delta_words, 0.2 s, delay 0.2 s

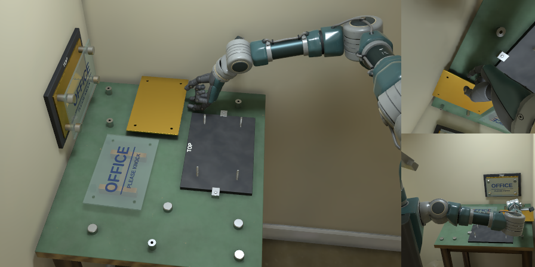R -27 1003 1120, -91 33 25, 32 94 -9, 3, tips 17 49 121, 21 93 125, 6 40 64, -12 94 121, -20 38 54. Base. Camera 1919, 1 73 68, 100 -1 0

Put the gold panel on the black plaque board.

R left 20 down 11 away 2 tipaway 1 tipleft 4 close 1t500500500i500500500m500499500r500501500l500499501
